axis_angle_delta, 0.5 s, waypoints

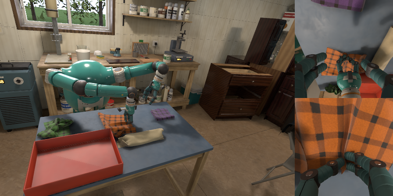R 469 204 15, -6 -1 -100, -100 -5 6, 0, tips 0 -6 142, 12 9 145, -12 9 145. L 447 344 164, 1 -37 -93, 100 2 0, 67, tips 0 43 146, 12 -41 147, -12 -41 147. Base. Camera 1330 -113 689, -79 40 -46, 40 91 11

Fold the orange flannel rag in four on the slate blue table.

right position: -0.2 -0.1 0.0; rotation: -0.10 -0.99 0.04 1.4; gripper: 1.7; thumb: 0.0 -1.3 0.3; index: 0.0 1.0 0.2; middle: 0.0 0.9 0.2
left position: 0.0 0.0 0.0; gripper: 6.7; thumb: 0.0 0.0 0.0; index: 0.0 0.0 0.0; middle: 0.0 0.0 0.0
base: 0.0 0.0 0.0
